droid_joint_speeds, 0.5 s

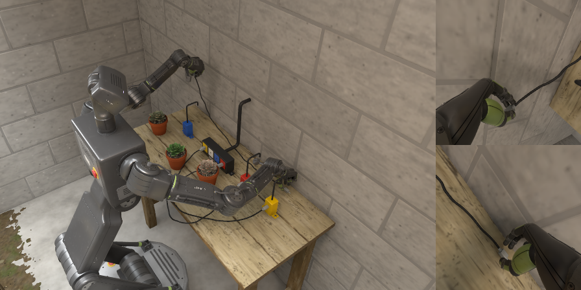R joints 61 34 -65 56 53 -46 4, 675 -302 36, 6 -17 -98, 96 28 1, 26, tips 15 26 124, 24 68 125, 7 67 125, -10 41 66, -22 39 59. L joints 64 33 -25 78 19 -86 -20, 654 407 295, 15 59 -79, -97 25 1, 8, tips 12 -33 125, 25 -55 126, 6 -58 126, -10 -43 56, -22 -41 51. Torso joints 438. Base. Camera -262 -1043 1276, 45 61 -65, 81 -59 1

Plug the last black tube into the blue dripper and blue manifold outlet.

[-0.03, -0.09, 0.01, -0.20, 0.03, 0.11, -0.11, 0.83, 0.000, 0.010, 0.001, 0.000, -0.008, 0.000, 0.000, -0.010, 0.000, 0.000, 0.000, 0.000, 0.000, 0.000, 0.000, 0.00, 0.00, 0.00, 0.00, 0.00, 0.00, 0.00, 1.00, 0.000, 0.000, 0.000, 0.000, 0.000, 0.000, 0.000, 0.000, 0.000, 0.000, 0.000, 0.000, 0.000, 0.000, 0.000, 0.000, 0.000, 0.000, 0.000]
